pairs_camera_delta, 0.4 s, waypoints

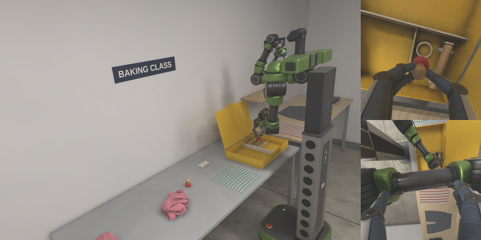R 800 -421 1924, 10 94 32, -68 -17 72, 126, tips 0 -75 146, 12 74 147, -12 74 147. L 723 138 2224, 10 94 32, -78 -12 61, 17, tips 0 16 145, 12 -19 146, -12 -17 146. Base. Camera 1040, -10 -94 -32

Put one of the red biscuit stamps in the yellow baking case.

R: position x=+0 y=+0 z=+0 | L: position x=+38 y=+4 z=+45 rotation rx=+0.6 ry=+5.0 rz=+1.8 grip=-15 thumb thumb_x=+0 thumb_y=-19 thumb_z=-8 index index_x=+0 index_y=+18 index_z=-8 middle middle_x=+0 middle_y=+18 middle_z=-8 | base forward=+0 left=+0 turn_left=+0.0
